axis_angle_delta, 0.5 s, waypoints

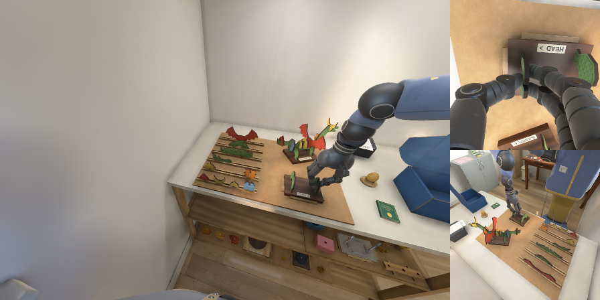R 627 -235 74, 0 6 -100, -2 100 6, 0, tips 0 -12 175, 15 10 178, -15 10 178. Base. Camera 137 18 579, 73 23 -64, 29 -96 -1

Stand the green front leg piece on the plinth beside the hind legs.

position: 0.0 0.0 -0.3; thumb: 0.0 0.2 -0.1; index: 0.0 -0.2 -0.1; middle: 0.0 -0.2 -0.1
base: 0.0 0.0 0.0
